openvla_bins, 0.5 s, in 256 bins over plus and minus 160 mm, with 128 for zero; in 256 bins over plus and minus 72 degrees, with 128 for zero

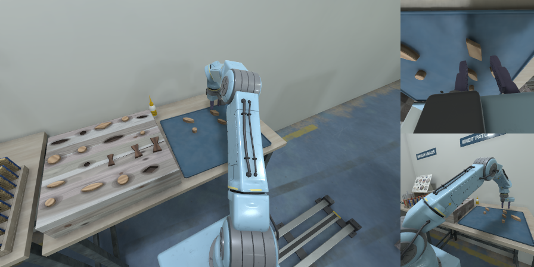R 67 -143 943, 0 71 71, 80 -43 42, 38. Base. Camera 628, 0 -71 -71

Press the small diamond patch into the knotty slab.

128 138 138 128 128 128 136 128 128 128
